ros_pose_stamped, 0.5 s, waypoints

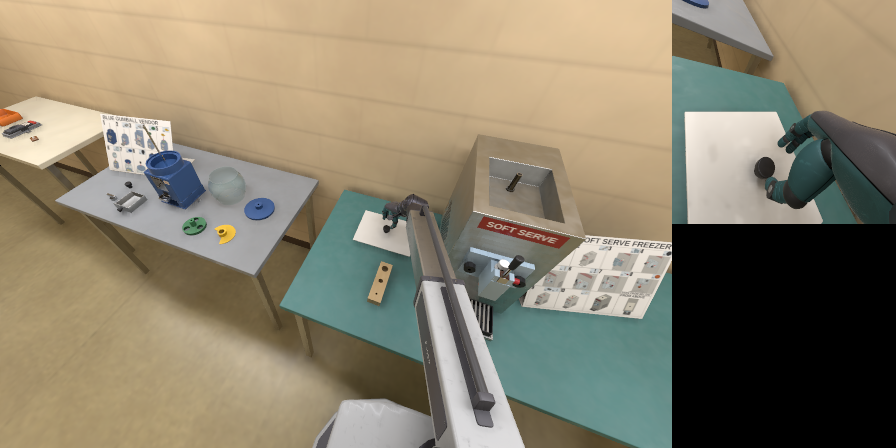R 851 265 85, 0 1 -100, 76 65 1, 45, tips 15 18 122, 24 78 123, 6 78 123, -8 31 78, -18 32 70. Base. Head 21 48. Camera 28 200 961, 62 24 -75, 36 -93 0
pose: {position: {x: 0.8511, y: 0.2651, z: 0.0848}, orientation: {x: -0.420, y: -0.908, z: -0.004, w: 0.003}}
gripper: {position: 0.0453}
thumb: {thumb_x: 0.0153, thumb_y: 0.0177, thumb_z: 0.1219}
index: {index_x: 0.0238, index_y: 0.0779, index_z: 0.1230}
middle: {middle_x: 0.0063, middle_y: 0.0781, middle_z: 0.1228}
ring: {ring_x: -0.0084, ring_y: 0.0309, ring_z: 0.0784}
little: {little_x: -0.0183, little_y: 0.0319, little_z: 0.0705}
base: {forward: 0.0000, left: 0.0000, turn_left: 0.000}
head: {pan: 0.370, tilt: 0.846}

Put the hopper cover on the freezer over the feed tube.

pose: {position: {x: 0.8525, y: 0.2682, z: 0.0417}, orientation: {x: -0.420, y: -0.908, z: -0.004, w: 0.002}}
gripper: {position: 0.0479}
thumb: {thumb_x: 0.0152, thumb_y: 0.0159, thumb_z: 0.1219}
index: {index_x: 0.0235, index_y: 0.0789, index_z: 0.1230}
middle: {middle_x: 0.0063, middle_y: 0.0785, middle_z: 0.1228}
ring: {ring_x: -0.0084, ring_y: 0.0307, ring_z: 0.0775}
little: {little_x: -0.0180, little_y: 0.0323, little_z: 0.0707}
base: {forward: 0.0002, left: 0.0002, turn_left: 0.000}
